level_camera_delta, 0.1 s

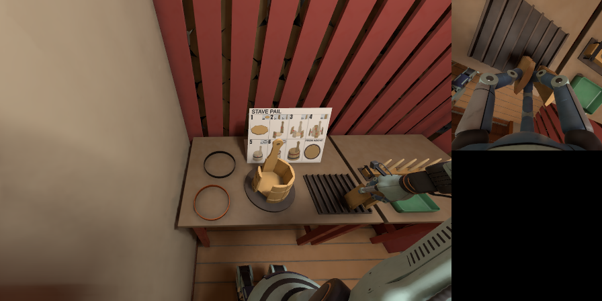R 568 568 273, -2 95 31, 100 1 3, 8, tips 0 -16 146, 7 7 144, -7 7 145. Base. Camera 700, 0 76 65, 100 0 0

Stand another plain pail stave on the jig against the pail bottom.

R500482500500500500492t500512494i496492497m504491496 B500500500
